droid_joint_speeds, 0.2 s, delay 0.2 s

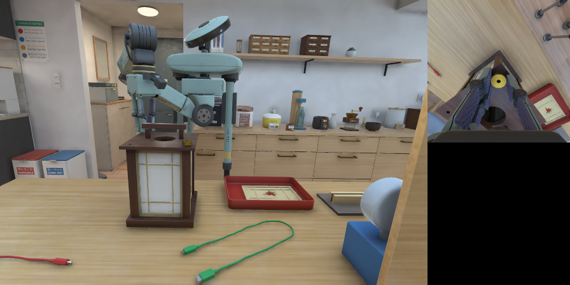R joints 65 118 -76 94 119 -101 156, 693 -90 1045, 0 0 -100, -86 50 0, 24. Torso joints 613. Base. Camera 1322 182 1159, -97 -10 -24, -11 99 3

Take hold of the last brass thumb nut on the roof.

[0.01, 0.01, 0.02, 0.01, 0.01, 0.00, 0.04, 0.84, 0.000, 0.000, 0.000, 0.00]
